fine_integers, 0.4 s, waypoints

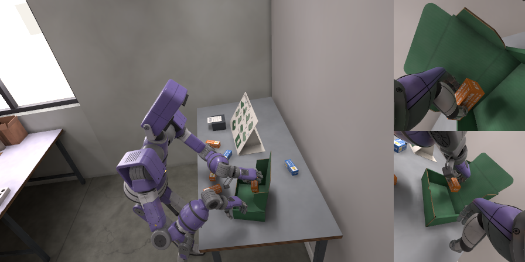R 452 -147 130, 13 -5 -99, 70 72 5, 48, tips 15 15 124, 21 78 125, 4 78 125, -12 80 122. L 529 75 123, 25 41 -88, -96 -1 -27, 34, tips 15 -21 124, 21 -70 126, 4 -71 125, -13 -70 121. Base. Camera 644 -919 1226, -30 76 -58, 95 24 -17
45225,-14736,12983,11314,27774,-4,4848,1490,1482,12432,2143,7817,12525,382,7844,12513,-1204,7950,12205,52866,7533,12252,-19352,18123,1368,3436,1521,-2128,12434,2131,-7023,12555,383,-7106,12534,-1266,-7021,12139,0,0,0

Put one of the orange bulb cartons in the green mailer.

45222,-14734,12981,11313,27775,-3,4868,1526,1503,12433,2141,7802,12527,380,7838,12515,-1201,7947,12208,54077,9088,6663,-19358,18122,1389,1943,1473,-2878,12296,2117,-6604,12483,389,-6981,12509,-1204,-6977,12164,-2,10,1
